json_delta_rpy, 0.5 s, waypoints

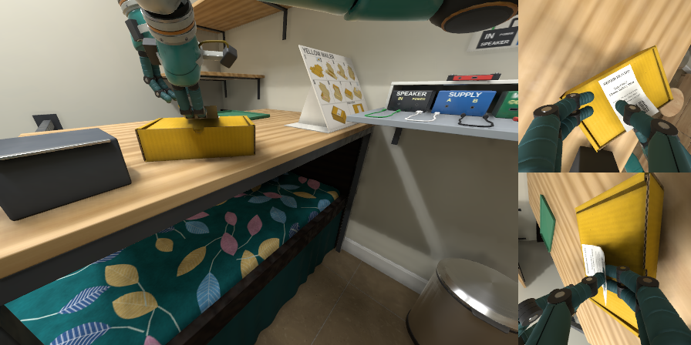R 592 130 941, 69 11 -72, -71 -11 -69, 0, tips 0 -7 145, 12 6 146, -12 7 146. L 655 193 969, 8 -26 -96, -34 -91 22, 30, tips 0 24 145, 12 -23 146, -12 -23 147. Base. Head 0 25. Camera 192 0 977, 91 0 -42, 0 -100 0

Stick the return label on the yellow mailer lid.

{"right": {"position": {"x": -0.1, "y": 0.1, "z": -0.6}, "thumb": {"thumb_x": 0.0, "thumb_y": 8.9, "thumb_z": -4.0}, "index": {"index_x": 0.0, "index_y": -6.5, "index_z": -3.7}, "middle": {"middle_x": 0.0, "middle_y": -6.2, "middle_z": -2.5}}, "left": {"position": {"x": 4.3, "y": -18.7, "z": -7.9}, "rotation": {"roll": 5.2, "pitch": 7.5, "yaw": 19.8}, "thumb": {"thumb_x": 0.0, "thumb_y": -0.4, "thumb_z": 0.1}, "index": {"index_x": 0.0, "index_y": -0.1, "index_z": -0.1}, "middle": {"middle_x": 0.0, "middle_y": 0.3, "middle_z": 0.4}}, "base": {"forward": 0.6, "left": 0.1, "turn_left": 0.0}, "head": {"pan": -0.6, "tilt": -0.1}}
